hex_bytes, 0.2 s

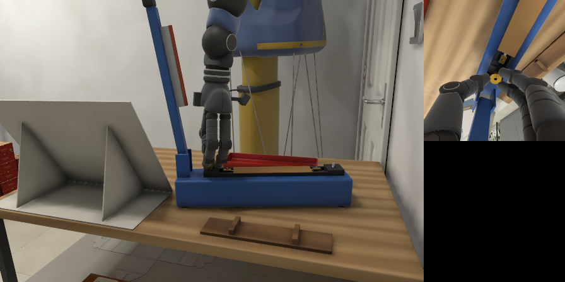R -13 245 739, -12 99 -4, 28 -1 -96, 15, tips 0 -20 176, 15 18 178, -15 18 178. Base. Camera 356, -1 27 96, 100 4 0

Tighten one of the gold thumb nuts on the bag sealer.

80D80B7FD884801C3DFFF80081E7F18007E37F38007EF7F7800800800
